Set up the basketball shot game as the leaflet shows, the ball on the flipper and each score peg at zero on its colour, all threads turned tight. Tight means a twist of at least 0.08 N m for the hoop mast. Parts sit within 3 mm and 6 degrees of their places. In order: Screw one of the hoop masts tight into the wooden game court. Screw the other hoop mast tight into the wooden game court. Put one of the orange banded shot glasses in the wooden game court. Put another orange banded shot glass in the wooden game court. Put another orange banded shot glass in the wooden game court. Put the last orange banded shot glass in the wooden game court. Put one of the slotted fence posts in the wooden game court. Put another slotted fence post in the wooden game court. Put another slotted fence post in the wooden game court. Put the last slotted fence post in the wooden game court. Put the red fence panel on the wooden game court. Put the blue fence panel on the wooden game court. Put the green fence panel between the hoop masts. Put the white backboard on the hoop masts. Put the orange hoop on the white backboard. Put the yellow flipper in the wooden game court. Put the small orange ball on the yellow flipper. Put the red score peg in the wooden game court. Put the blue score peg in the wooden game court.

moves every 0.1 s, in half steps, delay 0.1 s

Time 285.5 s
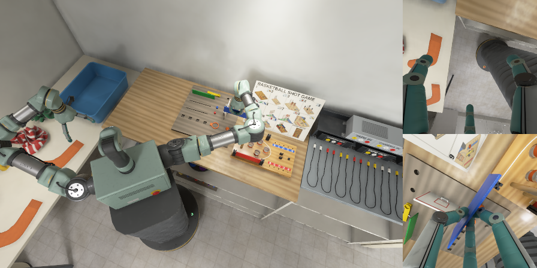C561 R563781443501600503464503407001t500489647i506504646m494504646e565712370 L343737395500600500593500538142t500582647i571459647m429459647e297691343

R609500410e506484429
R605502412502502499500e505492439
R598510420e502496452
R582518433
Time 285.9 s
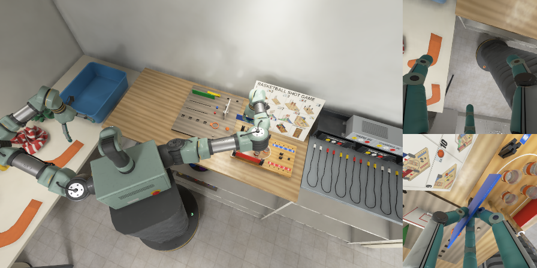C561 R582782429501600504464504407001t500489647i506504646m494504646e566710358 L343737395500600500593500538142t500582647i571459647m429459647e297691343

R553526455501500497500
R526530476
R506524490
R499514498
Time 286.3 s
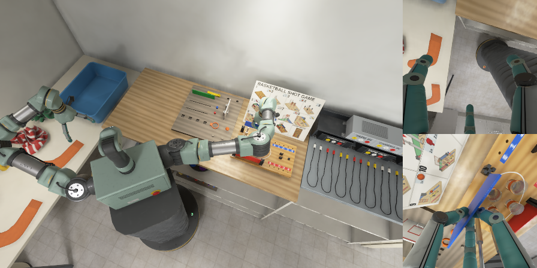C561 R591786422502600504464504407001t500489647i506504646m494504646e566711355 L343737395500600500593500538142t500582647i571459647m429459647e297691343

hold
hold
hold
R500498496501500502500
hold
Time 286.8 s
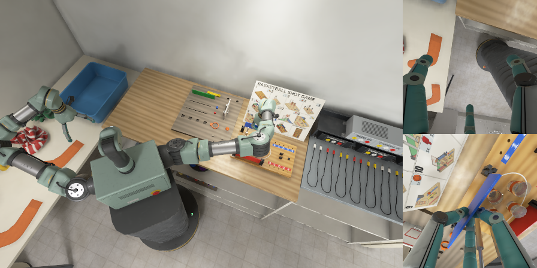C561 R591788422502600504464505407001t500489647i506504646m494504646e566711355 L343737395500600500593500538142t500582647i571459647m429459647e297691343

R499498498504500503500
R499498498504500503500
R499498498504500503500
R499500498502500504500
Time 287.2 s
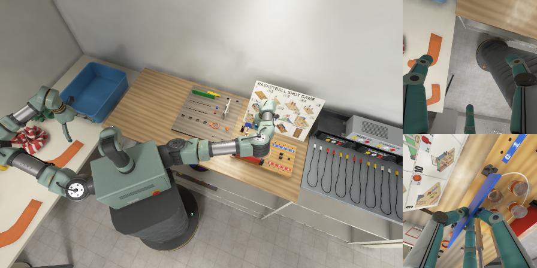C561 R591789422501600505464505407001t500489647i506504646m494504646e566712355 L343737395500600500593500538142t500582647i571459647m429459647e297691343

R499502498
R499506498
R498508496
R498508496
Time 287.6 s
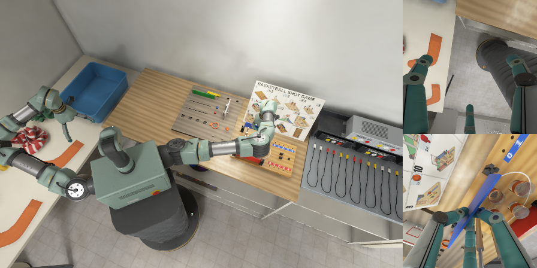C561 R591789422499600506464505407001t500489647i506504646m494504646e566713355 L343737395500600500593500538142t500582647i571459647m429459647e297691343

R500506496
R504502495
R503500496
R501502497501500497500
